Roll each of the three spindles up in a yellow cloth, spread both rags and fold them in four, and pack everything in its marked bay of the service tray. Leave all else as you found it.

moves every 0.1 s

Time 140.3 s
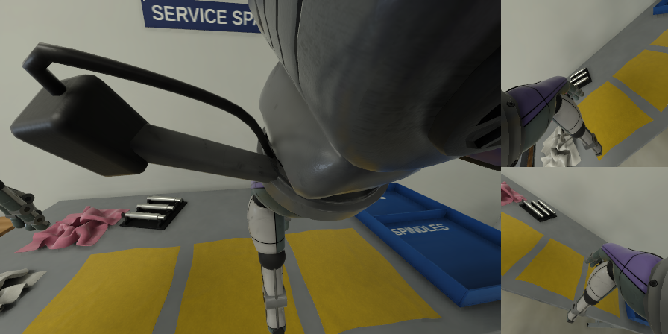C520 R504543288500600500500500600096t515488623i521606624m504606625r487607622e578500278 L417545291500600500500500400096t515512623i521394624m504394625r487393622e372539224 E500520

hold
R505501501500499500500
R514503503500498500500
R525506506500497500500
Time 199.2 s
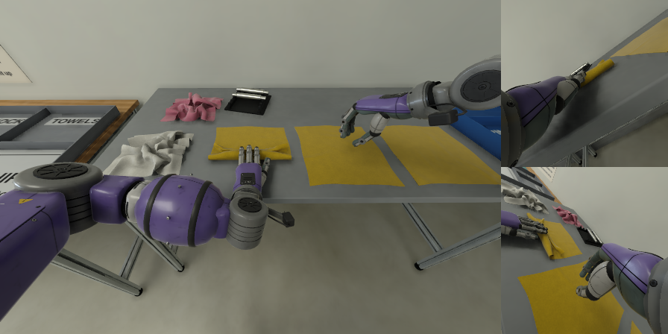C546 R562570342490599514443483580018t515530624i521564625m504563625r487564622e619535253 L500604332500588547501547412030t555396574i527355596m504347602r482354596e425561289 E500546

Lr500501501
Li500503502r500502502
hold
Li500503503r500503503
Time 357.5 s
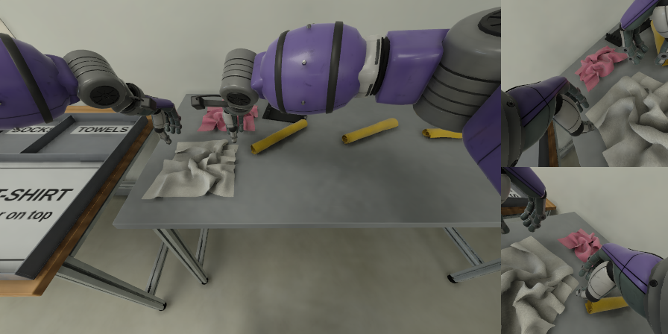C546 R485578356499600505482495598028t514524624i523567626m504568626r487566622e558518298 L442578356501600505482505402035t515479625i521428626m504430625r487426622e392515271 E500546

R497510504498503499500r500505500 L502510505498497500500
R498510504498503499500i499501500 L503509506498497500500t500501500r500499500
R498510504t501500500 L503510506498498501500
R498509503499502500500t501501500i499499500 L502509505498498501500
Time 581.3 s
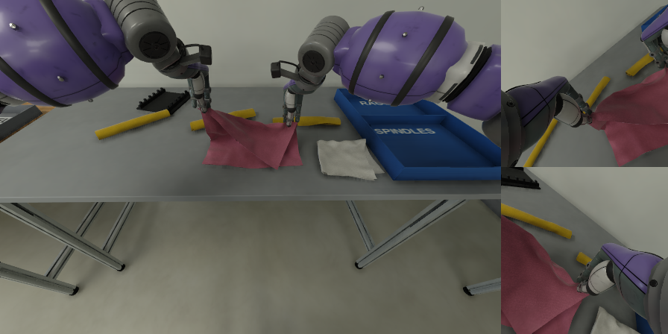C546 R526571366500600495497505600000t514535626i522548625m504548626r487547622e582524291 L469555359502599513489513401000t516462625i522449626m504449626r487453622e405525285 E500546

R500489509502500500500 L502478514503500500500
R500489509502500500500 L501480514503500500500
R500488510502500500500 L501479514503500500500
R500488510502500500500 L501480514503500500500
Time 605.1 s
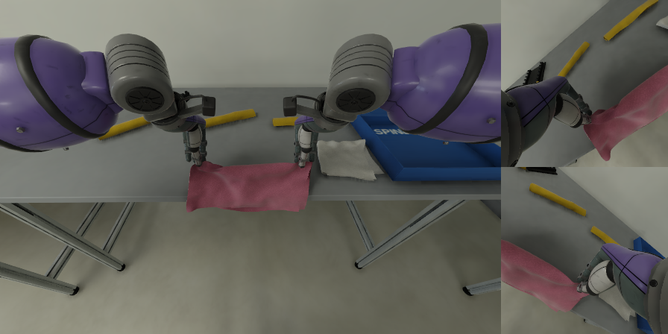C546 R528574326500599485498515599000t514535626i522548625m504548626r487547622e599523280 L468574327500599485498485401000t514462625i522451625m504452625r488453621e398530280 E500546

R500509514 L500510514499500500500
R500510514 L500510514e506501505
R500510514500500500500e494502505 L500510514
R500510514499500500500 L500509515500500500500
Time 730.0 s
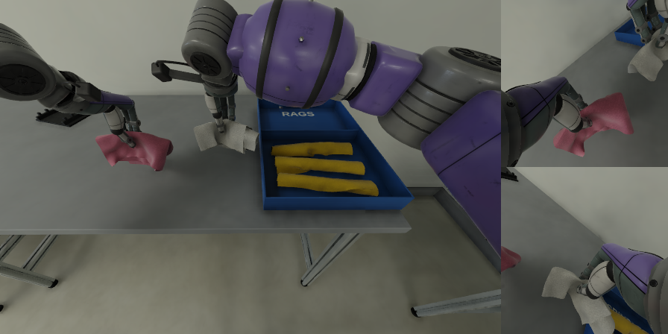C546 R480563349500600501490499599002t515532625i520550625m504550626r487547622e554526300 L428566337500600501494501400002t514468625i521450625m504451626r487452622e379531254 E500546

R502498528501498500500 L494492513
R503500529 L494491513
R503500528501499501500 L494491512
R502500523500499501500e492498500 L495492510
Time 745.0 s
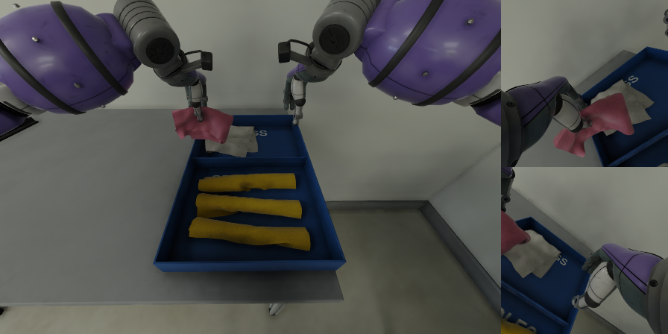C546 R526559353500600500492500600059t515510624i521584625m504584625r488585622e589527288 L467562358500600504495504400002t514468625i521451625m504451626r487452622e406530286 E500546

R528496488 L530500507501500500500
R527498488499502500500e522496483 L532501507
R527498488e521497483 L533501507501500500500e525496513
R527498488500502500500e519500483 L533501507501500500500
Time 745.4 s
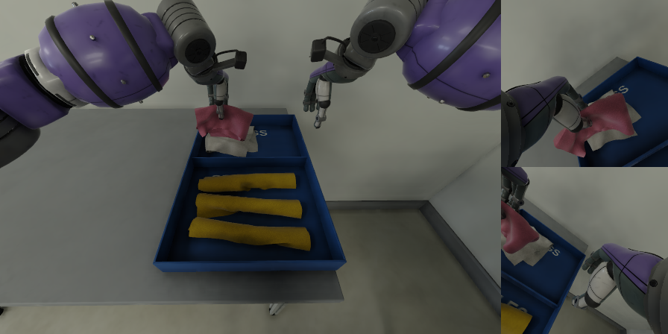C546 R538558348500600500494500600059t515510624i521584625m504584625r488585622e598526281 L481562362500600504495504400002t514468625i521451625m504451626r487452622e416529292 E500546

R527498488e520501481 L532500507
R528498489500502500500 L532500507501500500500
R527499488 L532501507
R527498488499502500500 L533500508502500499500
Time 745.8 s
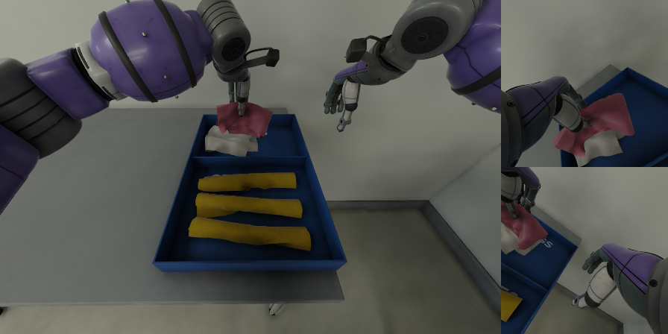C546 R550557343500600500497500600059t515510624i521584625m504584625r488585622e606526272 L494562365500600505495505400002t514468625i521451625m504451626r487452622e428528296 E500546

R528499488 L533501508
R527499488500502500500 L532501507
R526499488 L532502507e531496504
R524498490 L532504507502500500500
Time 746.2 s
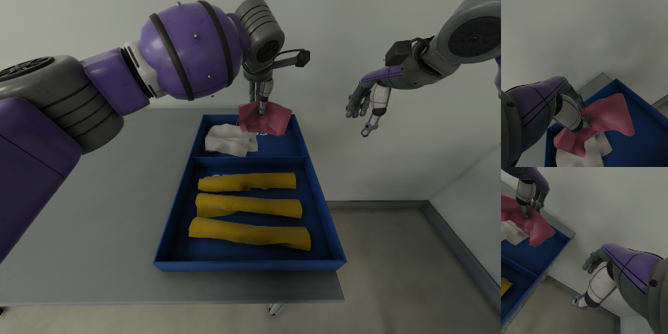C546 R561556338500600501499499600059t515510624i521584625m504584625r488585622e613528263 L508563368501600506495506400002t514468625i521451625m504451626r487452622e442528299 E500546

R519498492499501500500 L529506506
R511499495 L522509504502500500500
L515509503
R500500500 L507506501
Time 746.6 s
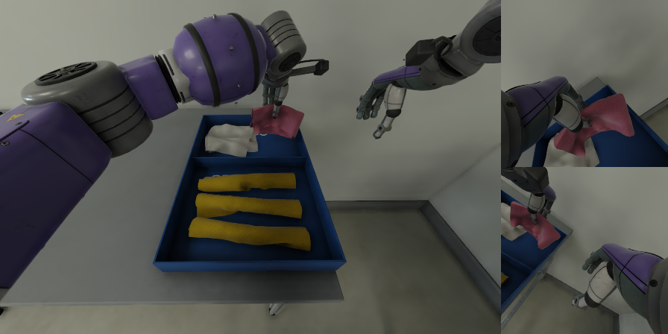C546 R565556336499600500500500600059t515510624i521584625m504584625r488585622e616528259 L517567370500600508495508400002t514468625i521450625m504451626r487452622e451529300 E500546

L502502500
L500500500
hold
hold
hold
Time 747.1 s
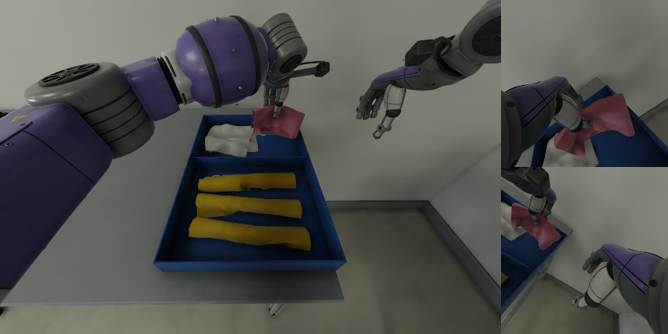C546 R565556336500600500500500600059t515510624i521584625m504584625r488585622e616528259 L517567370501600509495509401002t514468625i521450625m504451626r487452622e452530300 E500546

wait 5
L499501500499500500500
L498503499497500500500
L497506499496500500500
L496508499495500500500
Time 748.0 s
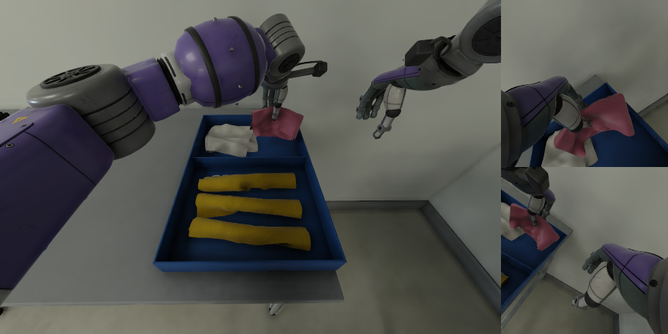C546 R565556337500600500500500600059t515510624i521584625m504584625r488585622e616528259 L516568369501600505495505400002t514468625i521451625m504451626r487452622e452530300 E500546

L496509499494500501500
L496509499494500501500
L496509498495500500500
L496510499496500500500
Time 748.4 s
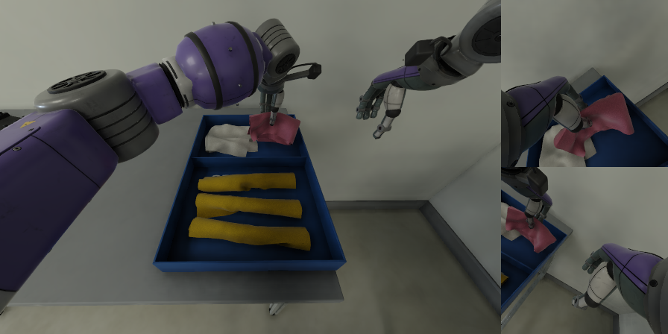C546 R565556337500600500500500600059t515510624i521584625m504584625r488585622e615528259 L514572369500600497495497400002t514468625i521451625m504451626r487452622e453531300 E500546

L497512500497500500500
L500514500498500500500
L500514497
L500512493
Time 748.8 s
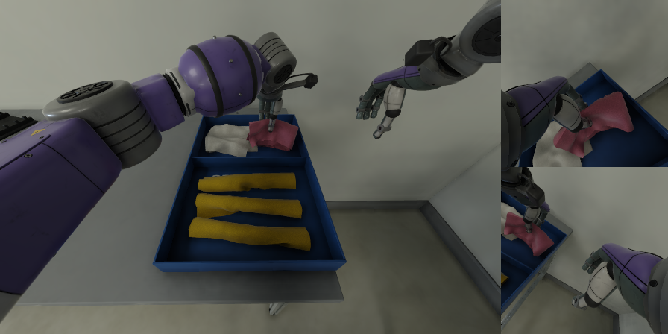C546 R565556336500600500500500600059t515510624i521584625m504584625r488585622e615528259 L514578367500600494495494400002t514468625i521451625m504451626r487452622e453534300 E500546

L499509490
L500507487e490501500
L500506486
L500506487501500500500
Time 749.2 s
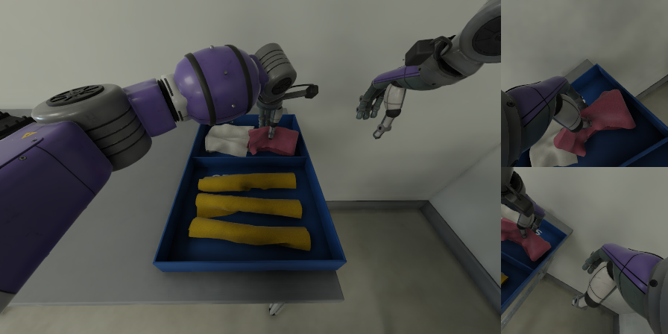C546 R565556336500600500500500600059t515510624i521584625m504584625r488585622e616528259 L514581362500600495495495400002t514468625i521451625m504451626r487452622e449535300 E500546

L500509493502500500500
L500510499502500500500
L500510505503501500500
L500511508504500500500
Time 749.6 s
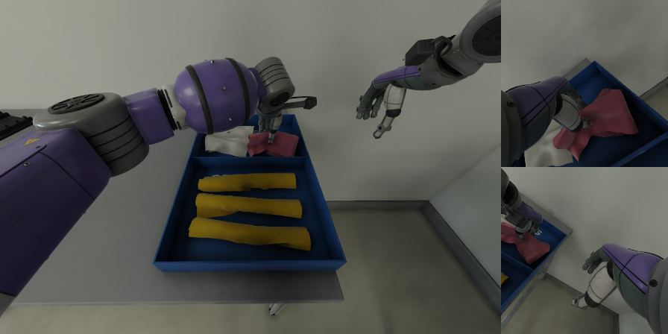C546 R565556336500600500500500600059t515510624i521584625m504584625r488585622e616528259 L514585362500600498494498400002t514468625i521451625m504451626r487452622e447538299 E500546

L500513507504500500500
L501513503503500500500
L500512501
L500511500
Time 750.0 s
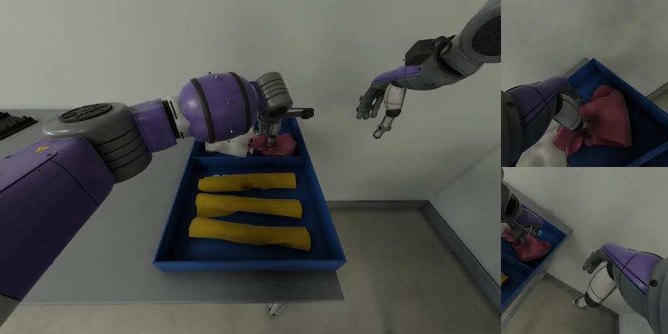C546 R565556337500600500500500600059t515510624i521584625m504584625r488585622e616528259 L514590364500600502494502400002t514468625i521450625m504451626r487453622e447541299 E500546

hold
L499505500
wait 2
L499505501500500500500t502483495i499510496r500499500
L499505502t501494498i500498500m500493500r499489502
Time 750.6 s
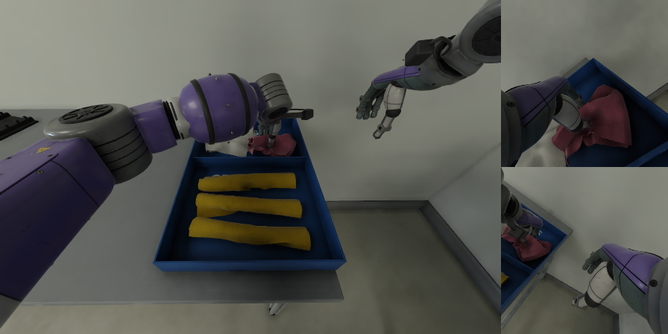C546 R565556337500600500500500600059t515510624i521584625m504584625r488585622e616528259 L514590364500600503494503400002t514468625i521450625m504451626r487452622e447541299 E500546

L499505503t501514501i501476503m500476502r498475502
L499505503t501528500i500458501m500459501r497459500
L500503503t501532500i500465499m501464500r500468499
L500503503t500527498i499471495m501472498r503477497
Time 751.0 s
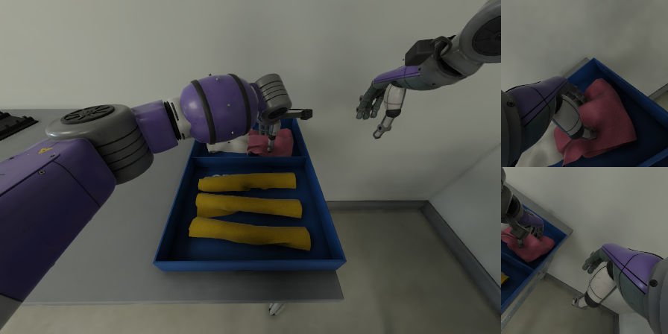C546 R565556337500600500500500600059t515510624i521584625m504584625r488585622e616528259 L514590365500600503495503400059t515490625i521415627m504418626r485417623e448542299 E500546

L500503503t500517497i500488496m501482496r504483496
L500502503t500511497i500498499m501487497r503487496
L500501503t500505498i500504501r500498500
Lt500493502i500508502m500503502r499509502
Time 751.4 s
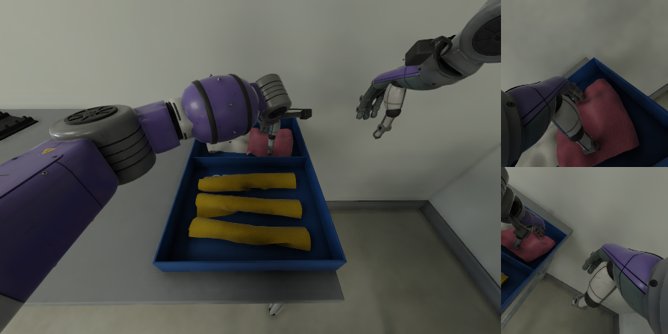C546 R565556336500600500500500600059t515510624i521584625m504584625r488585622e616528259 L514591366500600503494503400088t515507622i521407625m505400623r489403620e449542299 E500546

L500500502t500481503i500511501m499510502r498512502
L500500503t501471502i500515501m499512502
L500501503t501473500i500513500m500510501
L499502503t501483498m500508500r500505500
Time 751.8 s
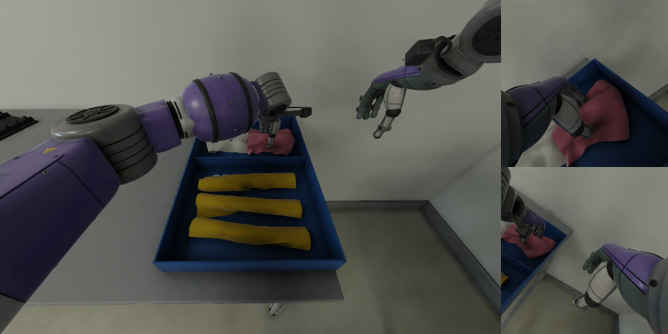C546 R565556337500600500500500600059t515510624i521584625m504584625r488585622e616528259 L514591367500600502494502400046t515479625i521423626m504413625r487413621e449542299 E500546

L499502503t501491498i500508499m500510500r500510500
L500502503t500497499i500507499m500511500r500514500
Lt500501500r500512500
L500502502m500505500r500509500
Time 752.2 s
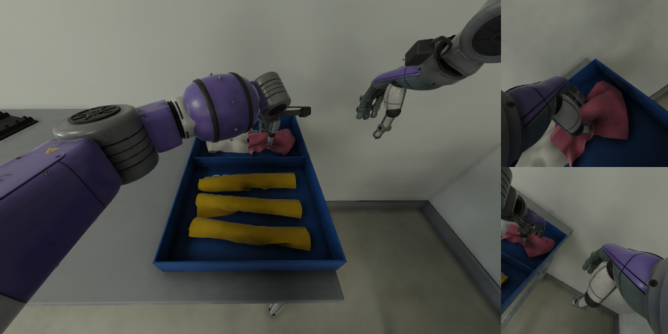C546 R565556336500600500500500600059t515510624i521584625m504584625r488585622e616528259 L514591368500600503494503400033t516475623i521430625m504424625r487427621e450542299 E500546

L500502502t500502500m500503500r500506500
L500501502t499502500
hold
Lt499502501r500502500
Li500500501
hold
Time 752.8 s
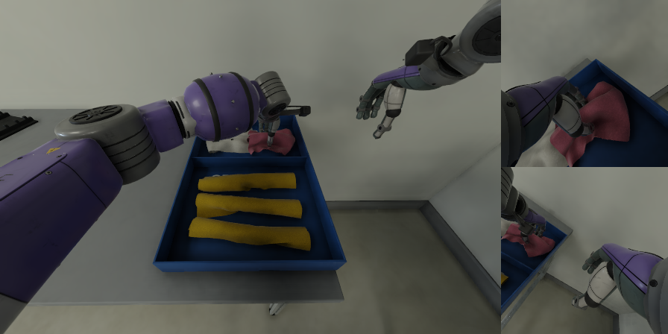C546 R565556336500600500500500600059t515510624i521584625m504584625r488585622e616528259 L514591369500600503494503400034t515478624i521430625m504426625r487433621e450542299 E500546

Lm500501500r500501500
L500502500i500501500r500502500
hold
Lm500501501
Lt499500500
hold
L500502500i500501500m500501500r500501500
hold
hold
Lt500499500r500501500
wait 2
L500501500m500501500
L500501500499500500500
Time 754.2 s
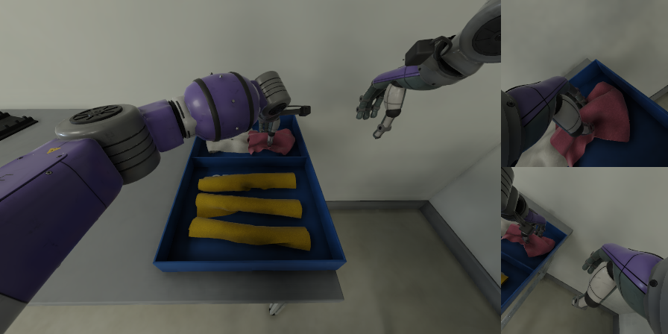C546 R565556336500600500500500600059t515510624i521584625m504584625r488585622e616528259 L514591369500600503494503400032t515478624i521432625m504428625r488435622e450542299 E500546

hold
L500500500r500501500
hold
Li500501500
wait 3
Lt500499500m500501500
hold
hold
Lr500501500
hold
Lt500499500
L500500499
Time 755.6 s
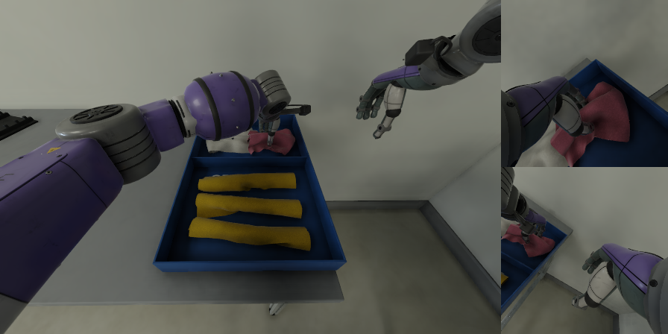C546 R565556336500600500500500600059t515510624i521584625m504584625r488585622e616528259 L514591369500600502494502400030t515477624i521433625m504430625r488436622e451542299 E500546

hold
Li500501500
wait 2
Lt500501500i500498500m500499500r500498500
Lt500510501i500489501m500490501r500487501
Lt500519500i500478500m500481500r500480501
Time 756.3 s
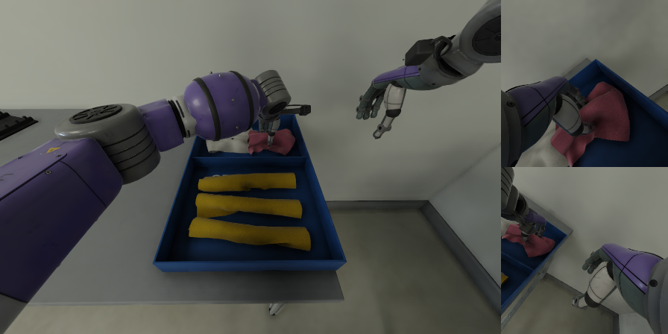C546 R565556336500600500500500600059t515510624i521584625m504584625r488585622e616528259 L514590369500600502494502400034t515479625i521430626m504427625r487433622e450542299 E500546

Lt500520500i500478500m500480500r500476500
Lt500517499i500485499m500484499r500482499
Lt500508499m500490499
Lt500502500m500498500
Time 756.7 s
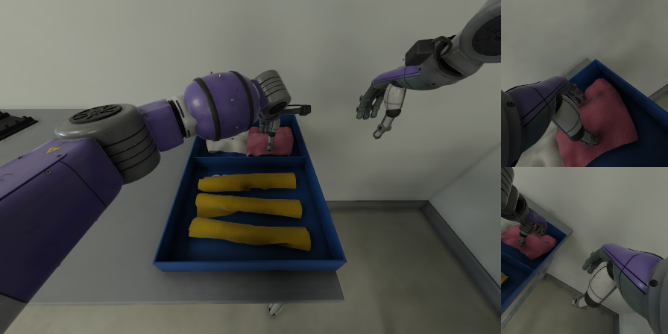C546 R565556336500600500500500600059t515510624i521584625m504584625r488585622e616528259 L514590369500600502494502400076t515499624i521409626m504407625r487409622e450542299 E500546

Lm500502500
hold
hold
hold
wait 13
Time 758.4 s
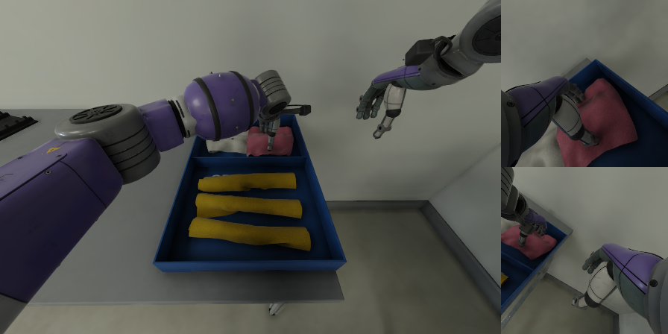C546 R565556336500600500500500600059t515510624i521584625m504584625r488585622e616528259 L514590369500600502494502400076t515499625i521408625m504407625r487408622e450542299 E500546

L500494500
L499486500
L499477500e497485501
L497472499
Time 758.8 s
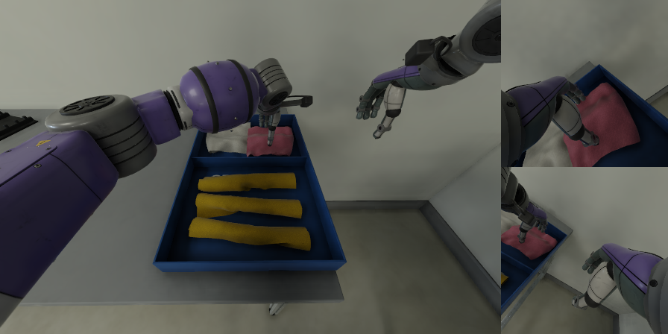C546 R565556336500600500500500600059t515510624i521584625m504584625r488585622e616528259 L514584369500600502494502400076t515499625i521408625m504407625r487407622e450539299 E500546

L493470497
L489473495
L484475493499501500500
L480477491
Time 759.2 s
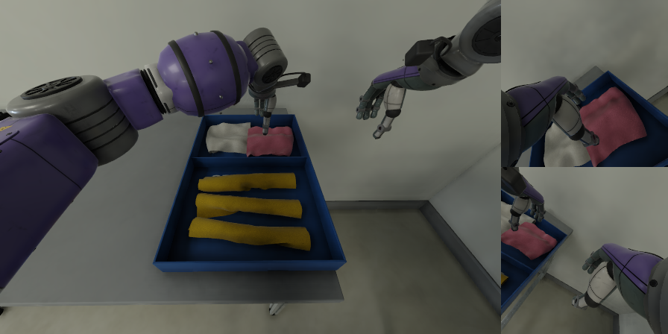C546 R565556336500600500500500600059t515510624i521584625m504584625r488585622e616528259 L508572366500600502494502400076t515499625i521408625m504407625r487407622e444533300 E500546

L477478491
L478479491499501500500
L478481490e477488496
L476483489
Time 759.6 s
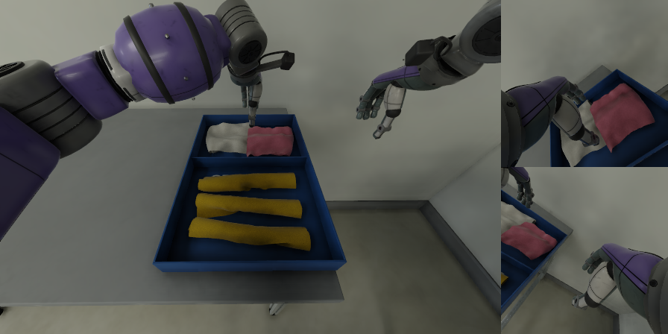C546 R565556336499600500500500600059t515510624i521584625m504584625r488585622e616528259 L499564362500600501493501400076t515499625i521408625m504407625r487407622e434529298 E500546

L474488487
L473491487499501500500
L472494487
L471494486
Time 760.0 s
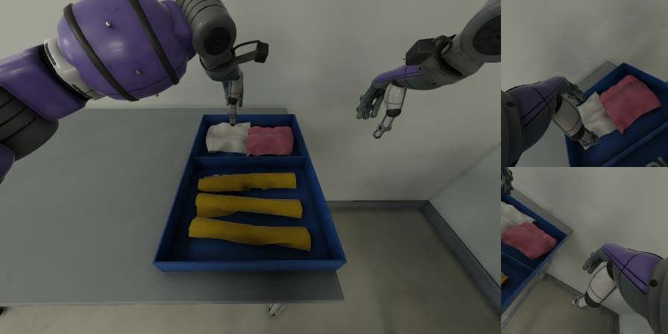C546 R565556336499600500500500600059t515510624i521584625m504584625r488585622e616528259 L488560357500600501492501400076t515499625i521408625m504407625r487407622e422527294 E500546

L471495486499501500500
L471495486
L472495486e475497486
L472495486500501500500e474497484
